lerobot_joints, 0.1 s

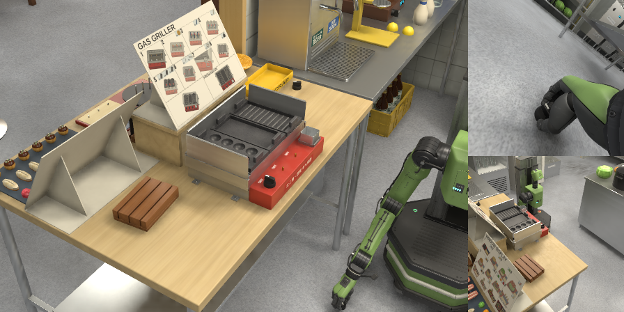R joints -9 16 76 -33 27, 401 -309 18, 0 0 -100, 94 -33 0, 29, tips 15 24 124, 24 68 125, 6 69 125, -10 40 65. Torso joints 131. Base. Camera 2004 127 2008, -68 -42 -60, -52 85 0
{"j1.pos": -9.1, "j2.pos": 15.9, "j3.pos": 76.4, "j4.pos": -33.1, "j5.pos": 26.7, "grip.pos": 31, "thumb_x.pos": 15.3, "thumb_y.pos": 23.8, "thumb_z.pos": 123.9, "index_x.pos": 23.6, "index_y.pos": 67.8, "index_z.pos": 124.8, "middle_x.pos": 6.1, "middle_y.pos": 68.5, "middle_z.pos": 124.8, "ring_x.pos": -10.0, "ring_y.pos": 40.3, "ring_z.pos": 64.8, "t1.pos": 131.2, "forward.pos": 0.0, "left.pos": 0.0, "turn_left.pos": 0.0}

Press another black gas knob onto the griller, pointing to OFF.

{"j1.pos": -9.2, "j2.pos": 15.9, "j3.pos": 76.6, "j4.pos": -33.3, "j5.pos": 26.7, "grip.pos": 14, "thumb_x.pos": 17.1, "thumb_y.pos": 45.9, "thumb_z.pos": 117.3, "index_x.pos": 22.6, "index_y.pos": 57.3, "index_z.pos": 121.8, "middle_x.pos": 5.6, "middle_y.pos": 57.6, "middle_z.pos": 120.8, "ring_x.pos": -9.9, "ring_y.pos": 40.3, "ring_z.pos": 61.8, "t1.pos": 131.2, "forward.pos": 0.0, "left.pos": 0.0, "turn_left.pos": 0.0}
